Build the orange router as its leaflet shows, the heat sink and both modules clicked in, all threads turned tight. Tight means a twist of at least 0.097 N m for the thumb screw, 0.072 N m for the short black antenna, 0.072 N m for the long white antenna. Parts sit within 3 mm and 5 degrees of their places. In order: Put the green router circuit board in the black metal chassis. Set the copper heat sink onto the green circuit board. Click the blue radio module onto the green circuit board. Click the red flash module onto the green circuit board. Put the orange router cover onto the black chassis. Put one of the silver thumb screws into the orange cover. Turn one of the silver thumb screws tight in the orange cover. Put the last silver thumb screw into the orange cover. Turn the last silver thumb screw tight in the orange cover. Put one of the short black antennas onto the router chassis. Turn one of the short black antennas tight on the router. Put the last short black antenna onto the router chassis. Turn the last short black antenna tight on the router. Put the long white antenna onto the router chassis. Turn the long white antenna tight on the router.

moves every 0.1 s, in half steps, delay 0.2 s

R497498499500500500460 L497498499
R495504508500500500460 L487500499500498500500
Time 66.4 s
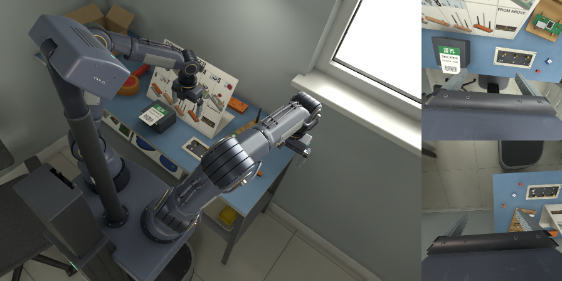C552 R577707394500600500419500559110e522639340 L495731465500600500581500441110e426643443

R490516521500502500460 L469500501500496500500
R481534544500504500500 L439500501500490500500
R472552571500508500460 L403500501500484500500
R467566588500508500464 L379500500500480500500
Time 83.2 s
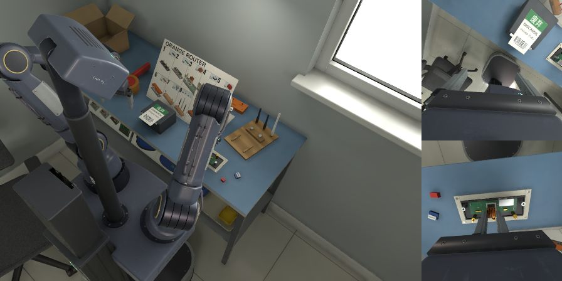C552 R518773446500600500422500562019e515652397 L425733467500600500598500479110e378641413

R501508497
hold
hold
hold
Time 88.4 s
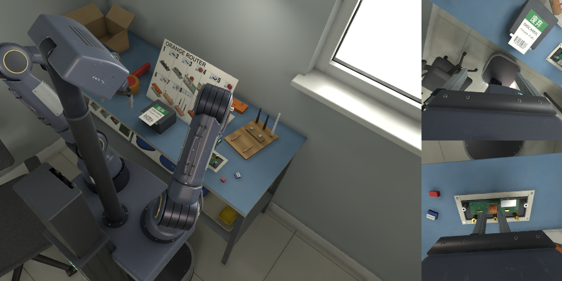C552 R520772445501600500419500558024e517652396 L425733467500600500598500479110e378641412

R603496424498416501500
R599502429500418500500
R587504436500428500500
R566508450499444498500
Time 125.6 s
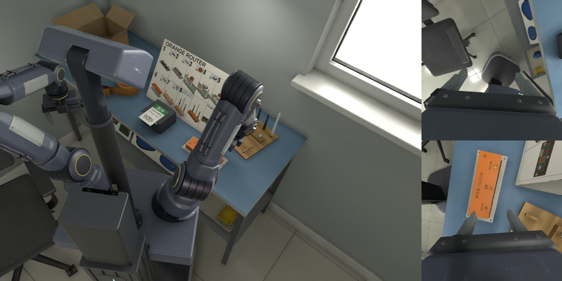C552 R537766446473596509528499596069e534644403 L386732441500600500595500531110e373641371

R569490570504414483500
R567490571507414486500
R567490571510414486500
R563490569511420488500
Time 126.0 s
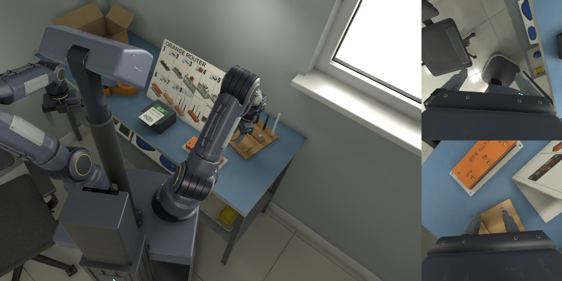C552 R552764460484599494465500594041e535651415 L386732442500600500595500531110e373641371

R558492565512424490500
R550496556511436491500
R540500543510450493500
R523508525506468498500
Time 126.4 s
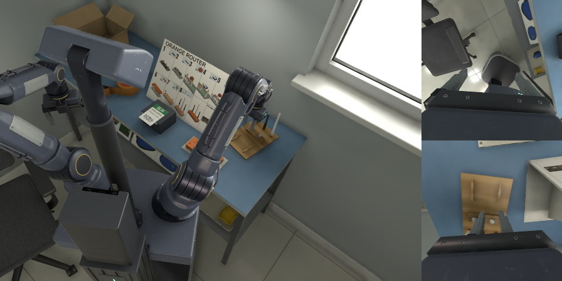C552 R566762476496600496418499557030e539657422 L386732442500600500595500531110e373641371

R509514511503486498500
R501510502502496499500
hold
R499498498
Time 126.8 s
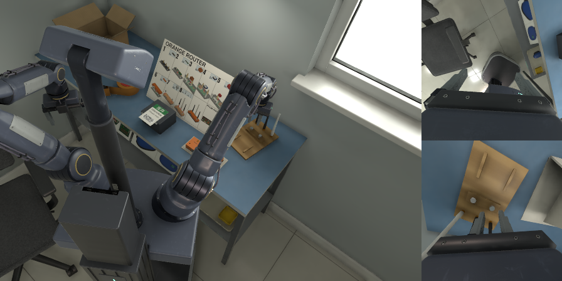C552 R572764482500600500406500534030e542661424 L386732441500600500595500531110e373641371

hold
R499500498
R499512498
R498526497
R498538497
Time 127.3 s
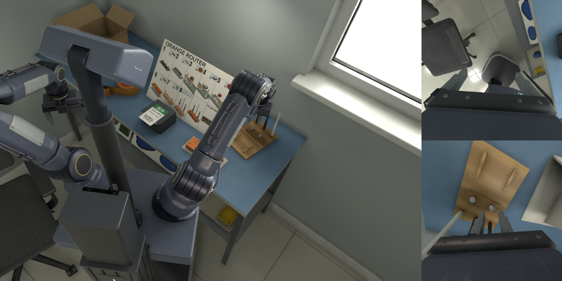C552 R572765482500600500406500533030e543661424 L386732441500600500595500531110e373641371

R498542497
R501536497
R501524497
R500512500
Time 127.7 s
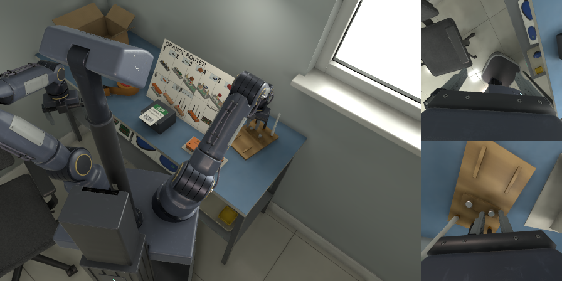C552 R571773482500600500406500533030e544665427 L386732442500600500595500531110e373641371

R499502498
hold
hold
hold
R500498500
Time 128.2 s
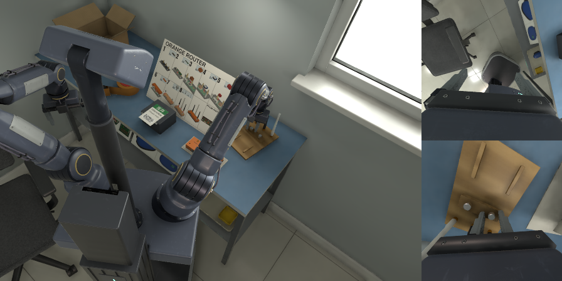C552 R571776482500600500406500533030e544666428 L386732441500600500595500531110e373641371

R501498502500500500469
hold
hold
hold
hold
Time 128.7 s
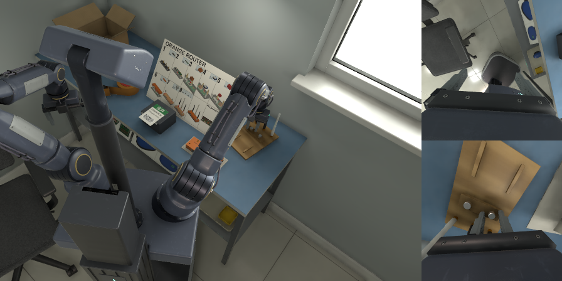C552 R572776482500600500406500533030e544667429 L386732442500600500595500531110e373641371

hold
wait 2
R499488498
R499474498
R495460496500494500500
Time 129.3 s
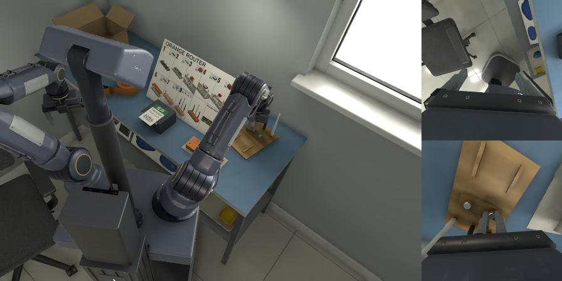C552 R572776482500600500406500533013e544667429 L386732442500600500595500531110e373641371

R489454490500484500500
R470458479500458500500
R451470468500432500500
R439482461500418500500
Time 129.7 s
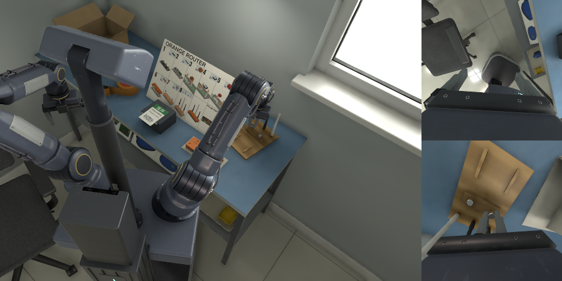C552 R570769481500600500404500528013e543662425 L386732442500600500595500531110e373641371

R436488456500412500500
R437492457500412500500
R437494457500412500500
R434494457500410500500
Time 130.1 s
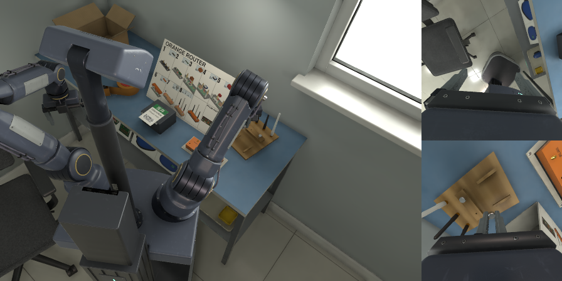C552 R558764474500600500404500471013e542655416 L386732441500600500595500531110e373641371

R434492457500410500500
R436494460498410501500
R437494465498410501500
R438494471500410500500
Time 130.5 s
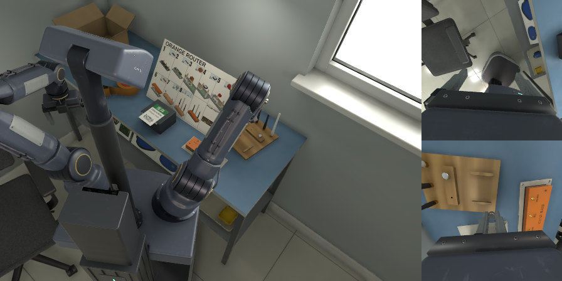C552 R545763465500600500442501419013e541650408 L386732441500600500595500531110e373641371

R440492477500412500500
R439494482500412500500
R437494488500410500500
R440494491500412500500
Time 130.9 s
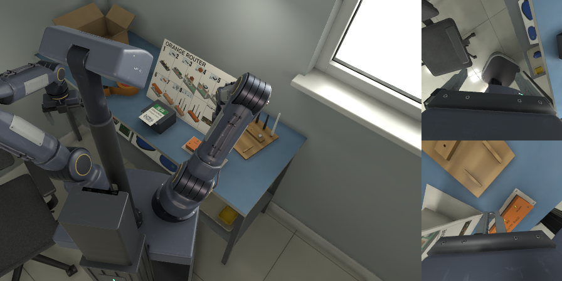C552 R531762459500600500506500400013e541648404 L386732442500600500595500531110e373641371

R439494490498410501500
R440494491499412503500
R440494491501412502500
R441498493500412500500
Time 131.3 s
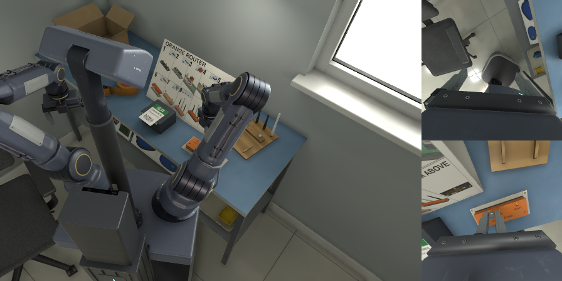C552 R518761457501600500567500426013e540648405 L386732442500600500595500531110e373641371

R444502494500418500500
R452518493501432502500e491512530
R467534493501450502500
R481538496500470500500
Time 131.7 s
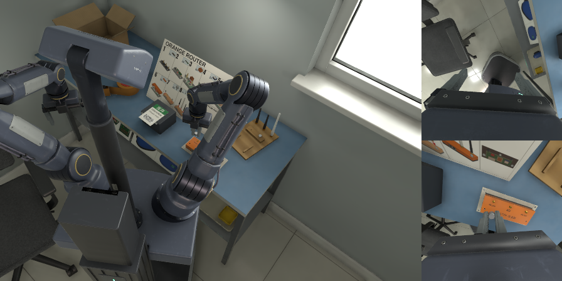C552 R505761456500600500598500481013e540650409 L386732442500600500595500531110e373641371

R493532497500488500500
R499524498
R501518497
hold
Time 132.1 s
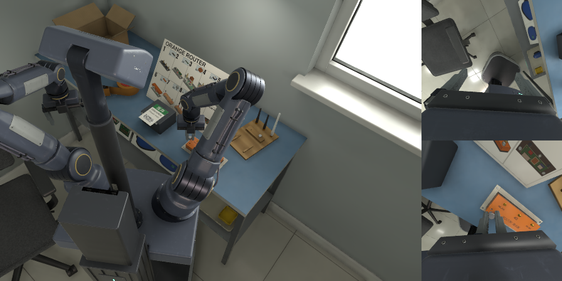C552 R500768456500600500600500506013e538653417 L386732442500600500595500531110e373641371

hold
hold
hold
R500500500
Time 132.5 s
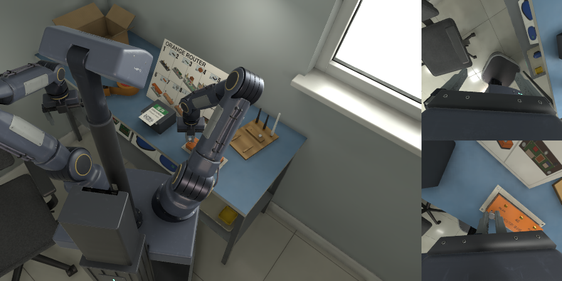C552 R500770455500600500600500506013e538654418 L386732441500600500595500531110e373641371

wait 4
R499500498
R499504498
R501508497
R501510497
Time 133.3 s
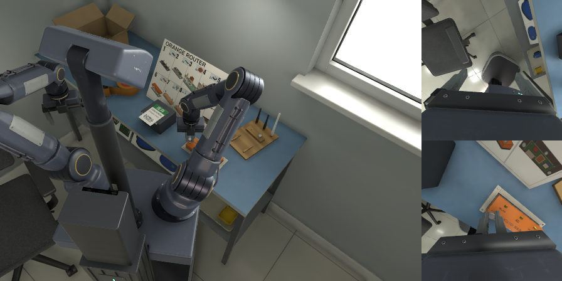C552 R500771456500600500600500506013e538654419 L386732442500600500595500531110e373641371

R501510497
R499508498
R499508498
R499506498
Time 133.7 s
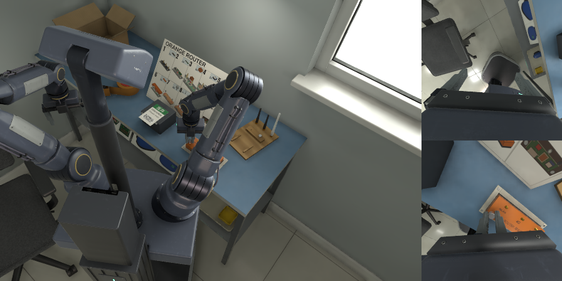C552 R500772456500600500600500506013e538655420 L386732442500600500595500531110e373641371

hold
hold
R500504496
R500500496
hold
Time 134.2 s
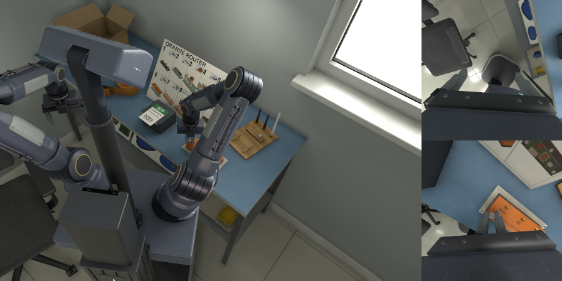C552 R500773455500600500600500506013e538655420 L386733441500600500595500531110e373641371

R502494499
hold
R501496502
R499498503
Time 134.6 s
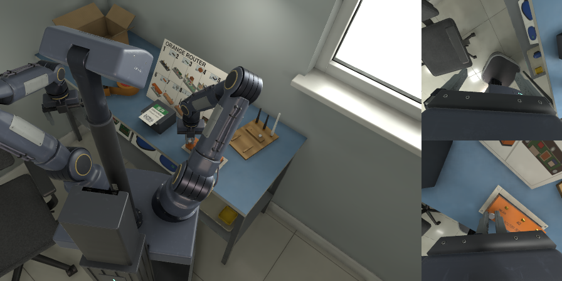C552 R500773455500600500600500506013e538655420 L386732442500600500595500531110e373641371

R497498502
hold
R494496499
R496496498
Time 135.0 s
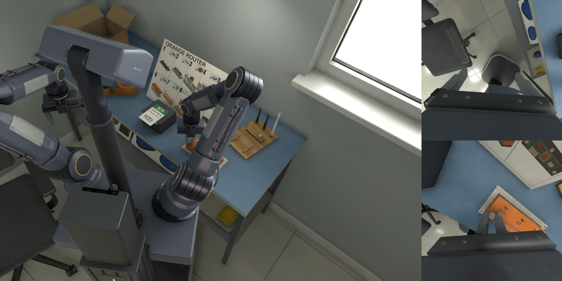C552 R500773456500600500600500506013e538656421 L386732441500600500595500531110e373641371

R495496496
R498496497
R500496496
R499496498
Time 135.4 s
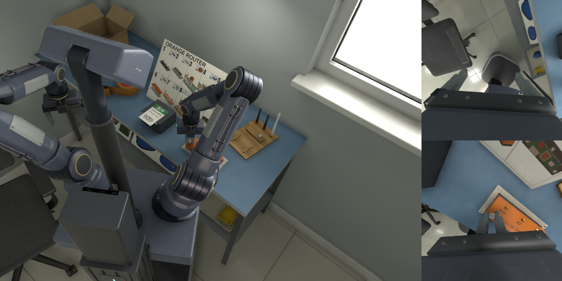C552 R500773455500600500600500506013e538655420 L386732442500600500595500531110e373641371

R500498500
R500500500
R500504500
hold
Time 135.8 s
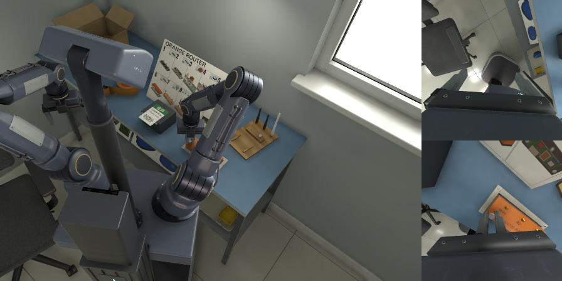C552 R500773455500600500600500506013e538655420 L386732441500600500595500531110e373641371

hold
R499500498500548500505
R499502498500594500500
R499502498500612500500
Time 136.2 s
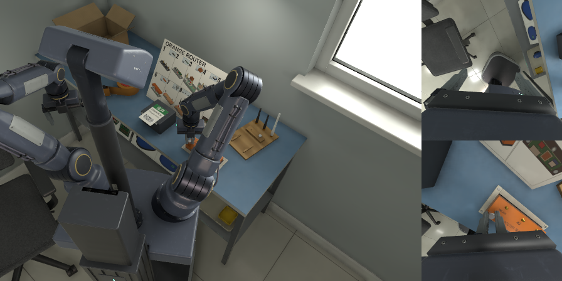C552 R500774455500600500600500506013e538656421 L386732441500600500595500531110e373641371

R499502498500616500500
R499502498500614500500
R499502498500612500500
R499502498500612500500
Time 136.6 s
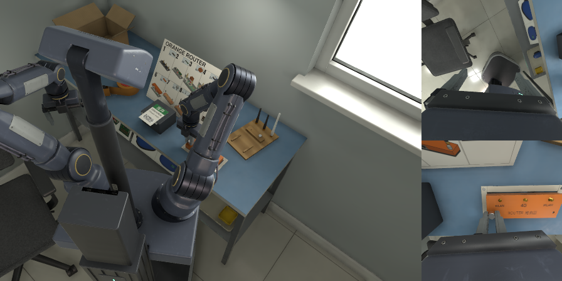C552 R500774455500600500576500435014e532653420 L386732441500600500595500531110e373641371

R501502497500614500500
R501502497500616500500
R501502497500616500500
R501502497500614500500
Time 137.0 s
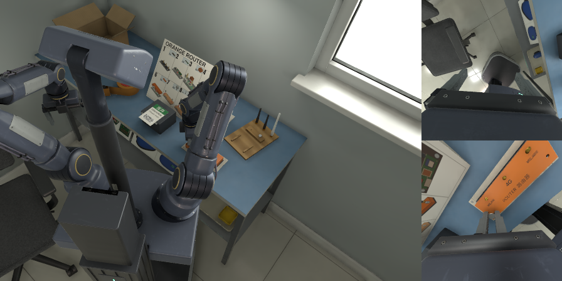C552 R500774456500600500502500400014e525650420 L386733442500600500595500531110e373641371

R501502497500616500500
R501502497500616500500
R501502497500616500500e451494498
R501502497498616501500
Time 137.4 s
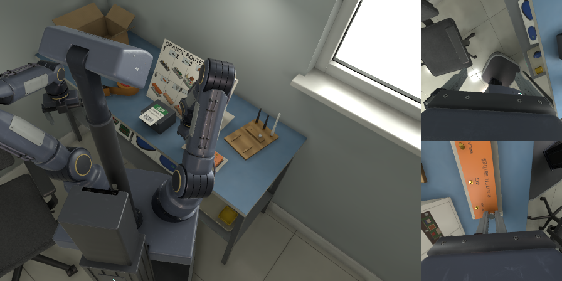C552 R500774456500600501427500432014e517648419 L386732442500600500595500531110e373641371

R501502497498616501500
R501502497500616500500
R501502497500614500500
R501502497500612500500
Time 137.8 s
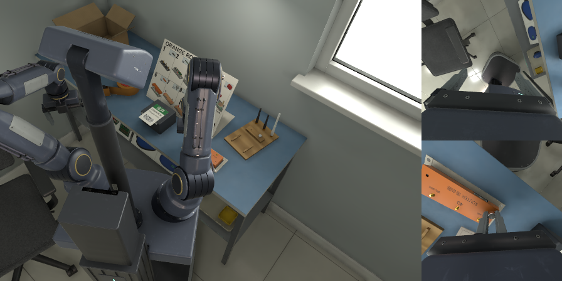C552 R500774456500600500401500512014e507647419 L386732442500600500595500531110e373641371

R501502497500612500500
R500502496500616500500
R500502496500616500500
R500502496500614500500
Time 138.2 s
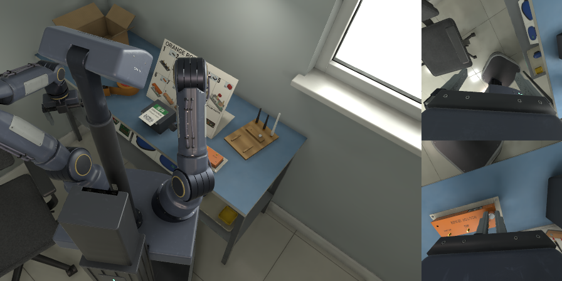C552 R500774456500600500442500582014e498647418 L386732442500600500595500531110e373641371

R500502496500614500500
R501502497500616500500
R499502498500614500500
R499502498500616500500
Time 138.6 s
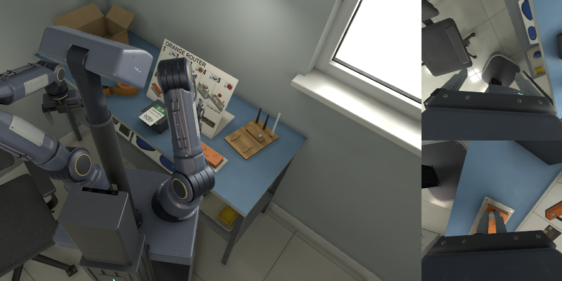C552 R500774456500600500524500597014e487648417 L386732442500600500595500531110e373641371

R499502498500616500500
R499502498500616500500
R499502498500614500500
R499502498500616500500
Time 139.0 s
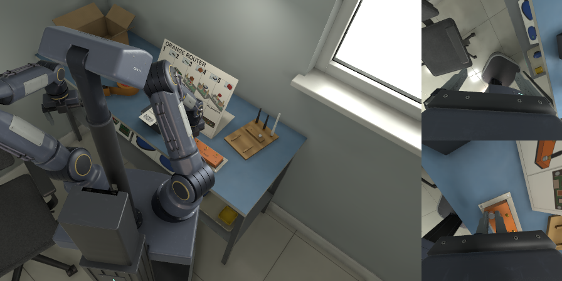C552 R500774455500600500589500545014e475652417 L386732441500600500595500531110e373641371

R499500498500606500510
R500500500500568500507e458528498
hold
R502500499500504500500
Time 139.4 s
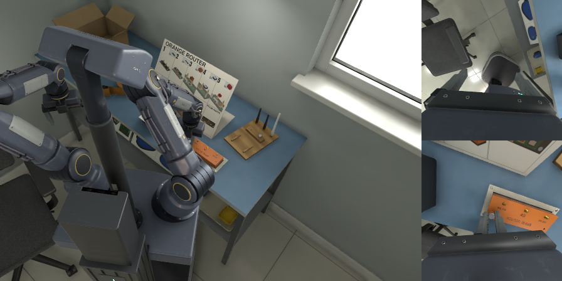C552 R500774455500600500594500466014e463658416 L386733442500600500595500531110e373641371

hold
hold
R501500497
hold
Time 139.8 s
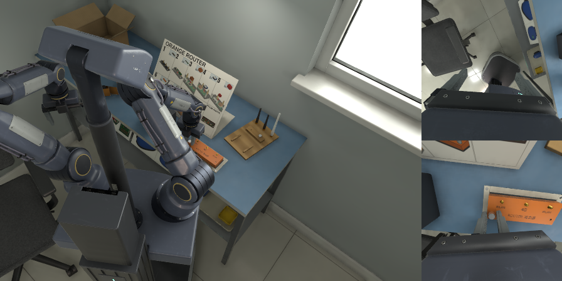C552 R500774456500600500589500455021e461660416 L386733442500600500595500531110e373642371

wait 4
R503500498
hold
hold
hold
R501500497500450500500
R502500499500402500500
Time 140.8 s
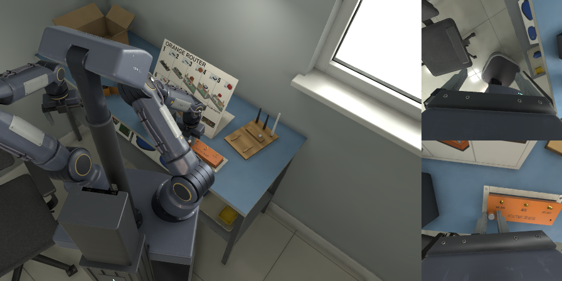C552 R500774455500600500589500455021e461660417 L386733442500600500595500531110e373642371

R503498498500382500500
R502498499502382499500
R501498497500380500500
R501498497500382500500
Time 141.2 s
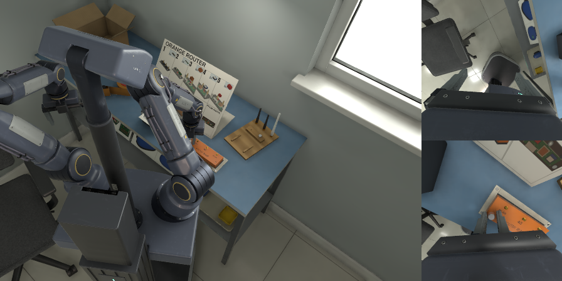C552 R500774455500600500599500511021e468656417 L386733442500600500595500531110e373642371

R502498499500380500500
R502500499500382500500
R502500499500382500500
R501498497500380500500
